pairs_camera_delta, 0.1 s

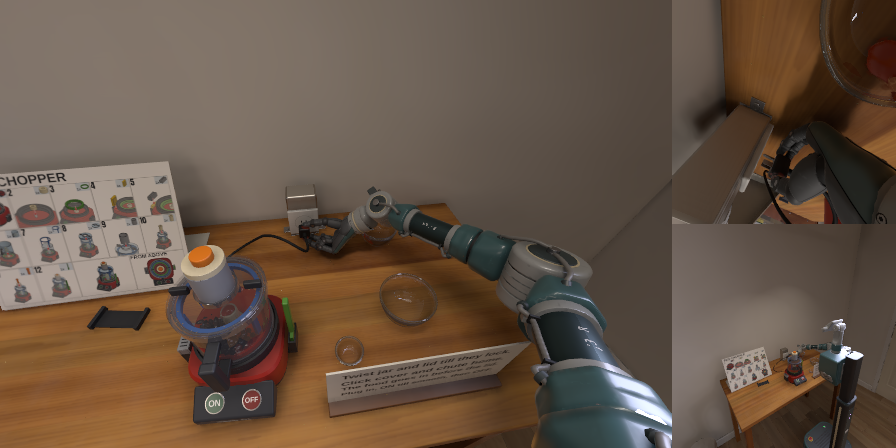R -77 19 719, -99 -9 9, -1 77 63, 26, tips 15 27 124, 24 67 125, 6 68 125, -10 43 56, -22 42 51. Base. Camera 553, 0 -74 -67

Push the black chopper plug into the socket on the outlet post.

position x=+1 y=+0 z=+0 rotation rx=+0.0 ry=+0.1 rz=+0.1 grip=-15 thumb thumb_x=+5 thumb_y=+36 thumb_z=-15 index index_x=-2 index_y=-19 index_z=-7 middle middle_x=+0 middle_y=-16 middle_z=-6 ring ring_x=+0 ring_y=+0 ring_z=+0 little little_x=+1 little_y=-1 little_z=+1 | base forward=+0 left=+0 turn_left=+0.0
